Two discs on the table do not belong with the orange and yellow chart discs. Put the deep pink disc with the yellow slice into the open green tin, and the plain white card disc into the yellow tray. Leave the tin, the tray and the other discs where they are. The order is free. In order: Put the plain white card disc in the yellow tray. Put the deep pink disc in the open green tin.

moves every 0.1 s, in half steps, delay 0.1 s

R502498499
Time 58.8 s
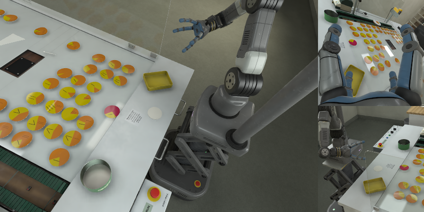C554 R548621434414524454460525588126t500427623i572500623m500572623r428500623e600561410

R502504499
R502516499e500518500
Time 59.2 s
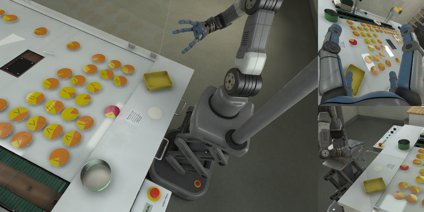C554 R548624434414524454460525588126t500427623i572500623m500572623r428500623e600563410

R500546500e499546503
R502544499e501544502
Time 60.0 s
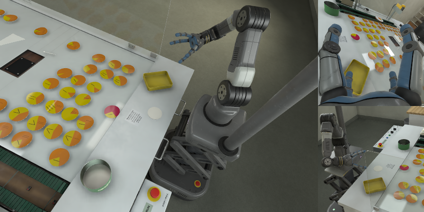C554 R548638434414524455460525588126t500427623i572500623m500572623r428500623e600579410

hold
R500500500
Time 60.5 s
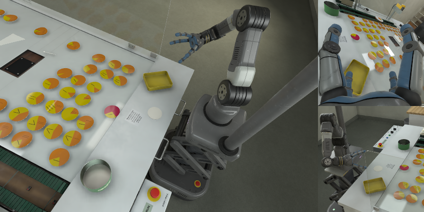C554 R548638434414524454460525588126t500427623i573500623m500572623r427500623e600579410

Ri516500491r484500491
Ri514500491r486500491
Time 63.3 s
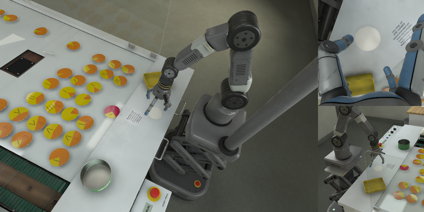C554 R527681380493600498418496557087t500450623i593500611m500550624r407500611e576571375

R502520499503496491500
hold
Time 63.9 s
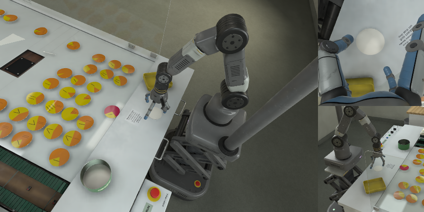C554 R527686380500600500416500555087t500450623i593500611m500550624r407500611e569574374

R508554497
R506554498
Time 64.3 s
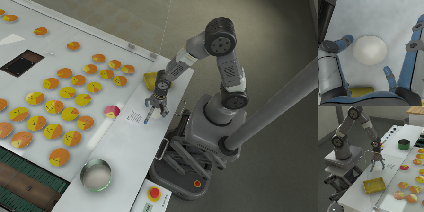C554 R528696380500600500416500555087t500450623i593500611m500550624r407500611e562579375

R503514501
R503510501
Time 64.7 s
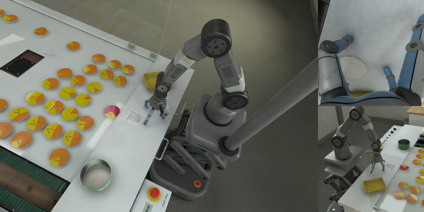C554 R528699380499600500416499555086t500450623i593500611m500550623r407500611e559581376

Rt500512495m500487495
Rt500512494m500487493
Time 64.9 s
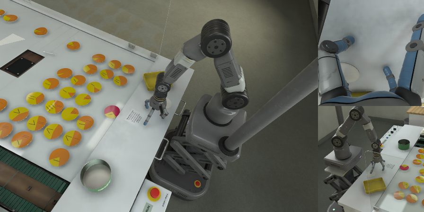C554 R528699380500600500416500555075t500456621i593500611m500544621r407500611e559581376

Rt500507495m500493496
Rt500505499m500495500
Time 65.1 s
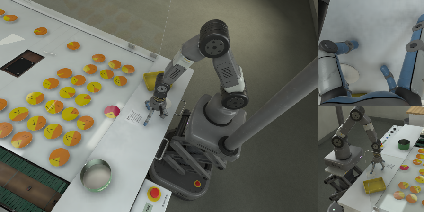C554 R528700380500600500416500555061t500462618i593500611m500537617r407500611e558581376

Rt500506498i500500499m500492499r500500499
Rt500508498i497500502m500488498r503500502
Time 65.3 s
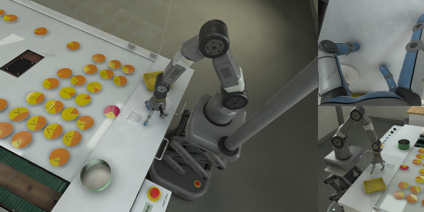C554 R528700380500600500416500555055t500465616i593500611m500534616r407500611e558582376

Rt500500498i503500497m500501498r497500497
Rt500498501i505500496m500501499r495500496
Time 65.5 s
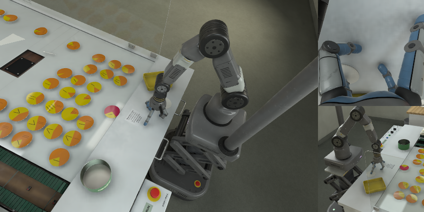C554 R528700380500600500416500555044t500470615i590500614m500528615r410500614e558582376

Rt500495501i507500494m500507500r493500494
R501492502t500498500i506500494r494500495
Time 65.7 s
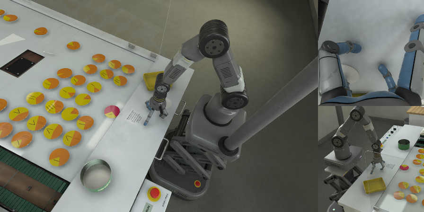C554 R528700380500600500416500555050t500467615i592500612m500531615r408500612e558582376

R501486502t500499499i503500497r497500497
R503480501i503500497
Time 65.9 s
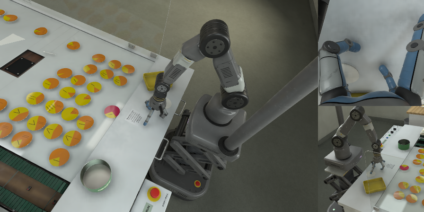C554 R528699380500600500416500555054t500466615i594500610m500533615r405500610e558581376

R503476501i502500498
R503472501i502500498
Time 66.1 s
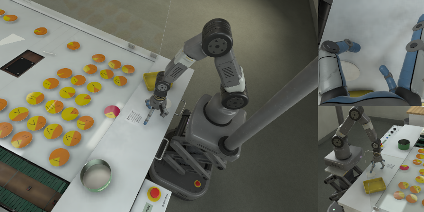C554 R528697380500600500416500555054t500466615i594500611m500534615r404500609e560580376

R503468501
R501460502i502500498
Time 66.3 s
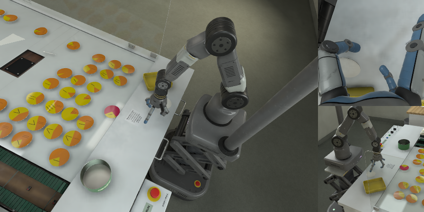C554 R528694380500600500416500555055t500466615i593500611m500534615r404500608e562579375

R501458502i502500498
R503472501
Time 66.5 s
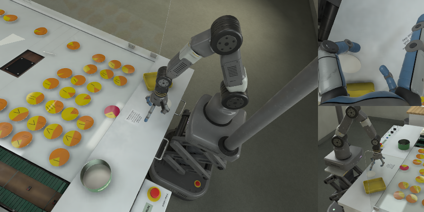C554 R528689380500600500416500555055t500466615i593500612m500534615r404500608e565576375

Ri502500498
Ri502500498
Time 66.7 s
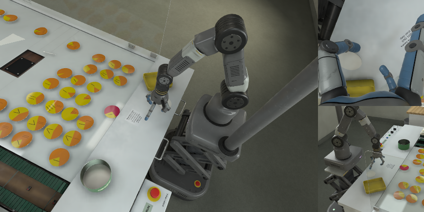C554 R528687380500600500416500555055t500466615i592500612m500534615r404500608e568575374

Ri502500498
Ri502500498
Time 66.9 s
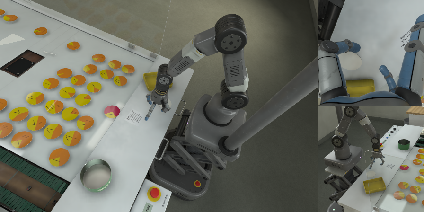C554 R528687380500600500416500555055t500466615i591500613m500534615r404500608e568575374

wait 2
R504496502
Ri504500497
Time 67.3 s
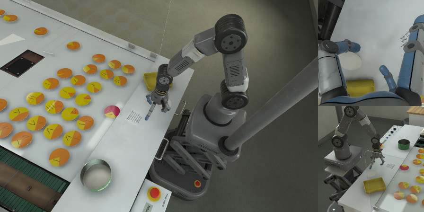C554 R528687380500600500416500555055t500466615i590500614m500534615r404500608e568575374

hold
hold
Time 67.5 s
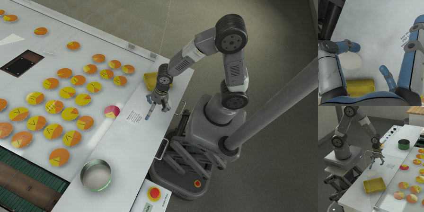C554 R528687380500600500416500555055t500466615i591500613m500534615r404500608e568575375

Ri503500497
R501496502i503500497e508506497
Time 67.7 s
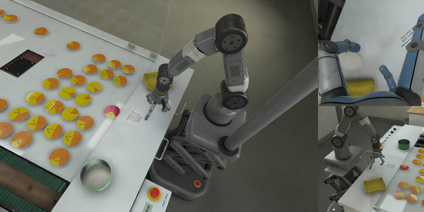C554 R528687380500600500416500555055t500466615i593500611m500534615r404500608e568575375

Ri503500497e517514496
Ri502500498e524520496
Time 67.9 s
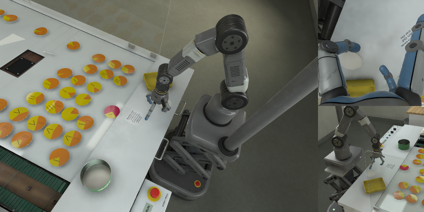C554 R528687380500600500416500555055t500466615i593500612m500534615r404500608e569575374

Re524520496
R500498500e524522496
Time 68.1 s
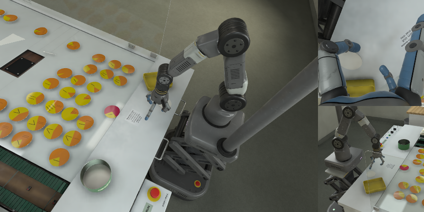C554 R528687380500600500416500555055t500466615i592500612m500534615r404500608e571577374

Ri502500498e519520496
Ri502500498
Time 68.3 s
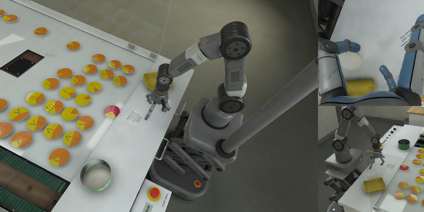C554 R528687380500600500416500555055t500466615i592500613m500534615r404500608e574579374

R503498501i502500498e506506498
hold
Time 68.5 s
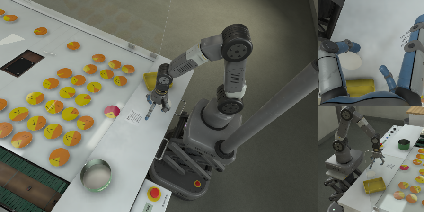C554 R528687380500600500416500555055t500466615i591500613m500534615r404500608e575581374

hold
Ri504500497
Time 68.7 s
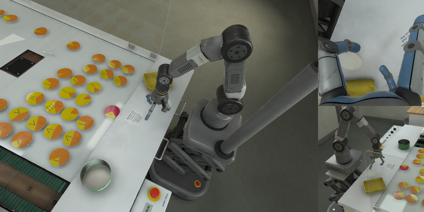C554 R528687380500600500416500555055t500466615i590500614m500534615r404500608e576581373

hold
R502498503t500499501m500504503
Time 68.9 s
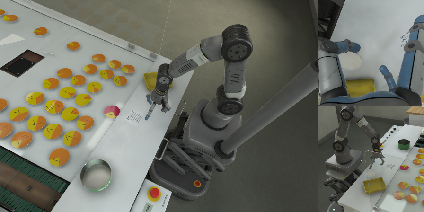C554 R528687380500600500416500555055t500466615i591500613m500534615r404500608e576581373

R507492507502500506500t500488508i503500497m500516508
R515486514505496514500t500486508i503500497m500515508
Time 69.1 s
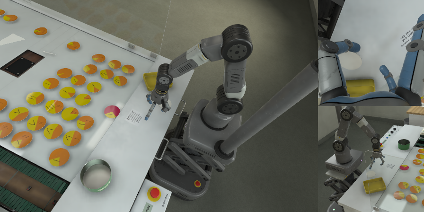C554 R528687380499600500416500555057t500465615i593500611m500536616r404500608e576581373

R530484533507490522500i503500497
R544484550507486522500i502500498
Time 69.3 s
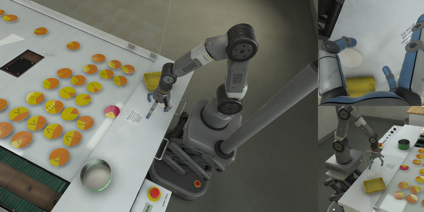C554 R530685382493600502415493553080t500455622i593500612m500548622r404500608e579580373

R550496560504484507500
R548512559498482487500t500498500
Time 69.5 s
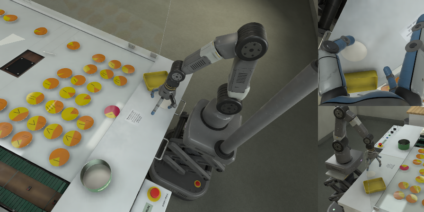C554 R535684388486599504413486548084t500452623i593500612m500550623r404500608e587578374

R534520547494486477500i502500498
R519518528495492479500i504500496
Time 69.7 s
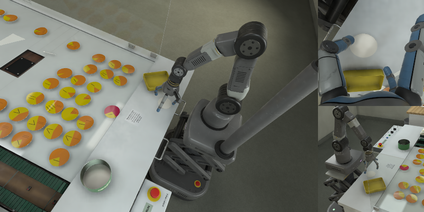C554 R540686395492600502410492542085t500451623i592500612m500550623r404500608e587578376

R509510513498496487500
hold
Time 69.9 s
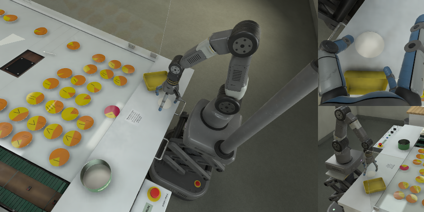C554 R542688397499600500408499540086t500450623i591500613m500550623r404500608e583579378

hold
R503498501
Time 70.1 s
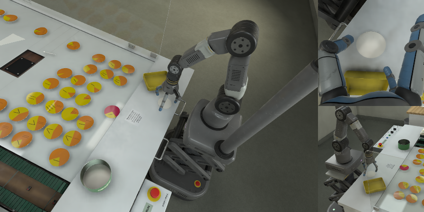C554 R542688397500600500408500540086t500450623i592500612m500550623r404500608e582579379

R503500501
R501516502
R501536504
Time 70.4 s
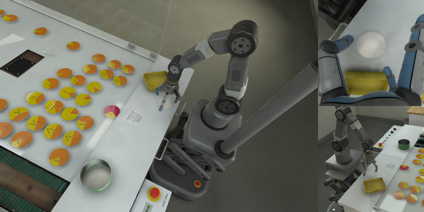C554 R542688397500600500408500540086t500450623i592500612m500550623r404500608e582579379

R501542504
R501534502
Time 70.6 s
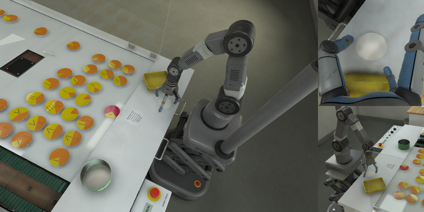C554 R542692397500600500408500540086t500450623i592500612m500550623r404500608e579581380

R502524499500500500500
R502518499
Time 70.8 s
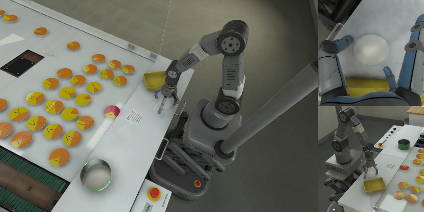C554 R541696398500600500408500540086t500450623i592500612m500550623r404500608e575582382

R503512501
R503510501t500503500m500496500
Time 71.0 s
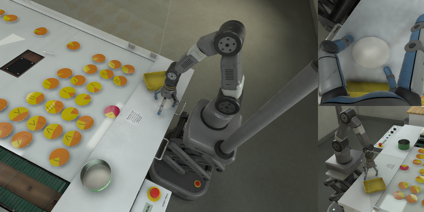C554 R541698398500600500408500540085t500450623i592500612m500549623r404500608e574583383

R503510501t500512495m500487494
hold
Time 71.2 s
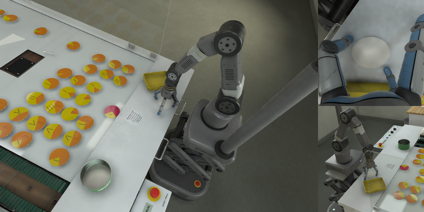C554 R541699398499600501408499540086t500450623i592500612m500549622r404500608e574583383

Rt500512495
Rt500508495m500493496
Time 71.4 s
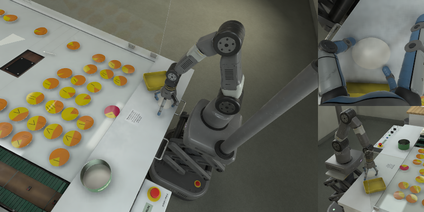C554 R542699398500600500408500540070t500458620i592500612m500541619r404500608e573584383

Rt500505499m500494500r501500501
Rt500507499i502500499m500490499r504500503
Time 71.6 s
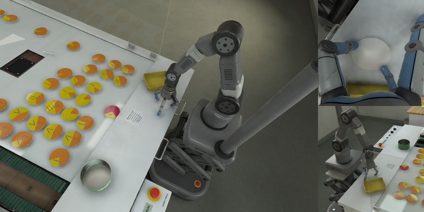C554 R541700398500600500408500540062t500462617i592500612m500538617r404500608e573584383

Rt500510499i498500501m500485498r505500504
Ri496500503r505500504
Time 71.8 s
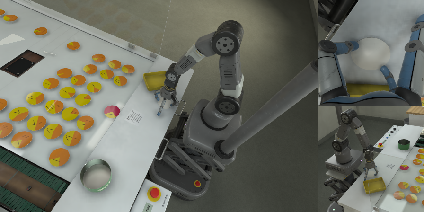C554 R541700398500600500408500540062t500462617i592500612m500538617r405500609e573584383

R503496501t500511497i495500504m500485496r505500504
R503490501i494500504r505500504
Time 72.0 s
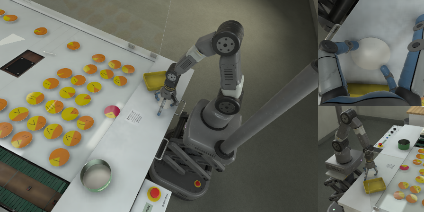C554 R541700398500600500408500540062t500462618i590500613m500538618r408500612e573584383

R503482501r506500504
R501478502i496500503r506500504
